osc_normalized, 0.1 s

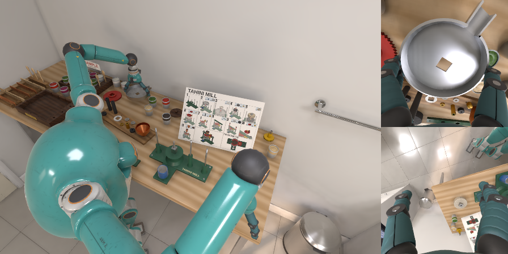R 416 -394 344, 0 -1 -100, -49 87 -1, 126, tips 0 -75 146, 12 74 147, -12 74 147. L 274 609 89, 1 0 -100, 82 -58 0, 126, tips 0 81 141, 12 -81 141, -12 -82 141. Base. Camera 218 -575 926, 24 66 -71, 95 -32 3

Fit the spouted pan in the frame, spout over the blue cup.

[0.000, 0.000, 0.000, 0.000, 0.000, 0.000, -1.00, 0.000, 0.000, 0.000, 0.000, 0.000, 0.000, 0.000, 0.000, 0.000, 0.025, -0.113, 0.041, 0.002, -0.001, -0.159, -1.00, 0.000, 0.000, 0.000, 0.000, 0.000, 0.000, 0.000, 0.000, 0.000, 0.000, 0.000, 0.000]
